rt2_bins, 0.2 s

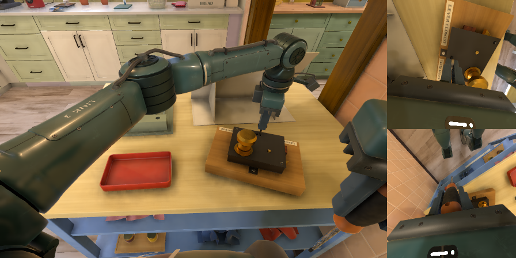R 259 -120 266, -1 -1 -100, 4 100 -1, 33. L 563 -25 119, 1 -1 -100, -100 -2 -1, 5. Base. Head 19 42. Camera 108 28 470, 70 25 -67, 33 -94 0

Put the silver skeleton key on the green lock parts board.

0 128 128 128 128 128 128 255 128 128 131 128 128 128 255 128 128 128 128 128
